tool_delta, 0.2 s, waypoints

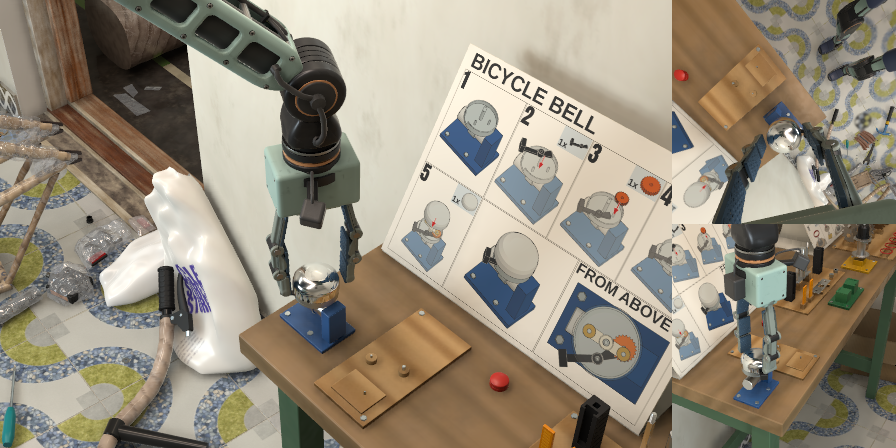R -33 928 923, 0 100 0, -96 0 -29, 66. Base. Camera 1026, -1 68 73, 100 1 0

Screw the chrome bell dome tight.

R500500500500500442499
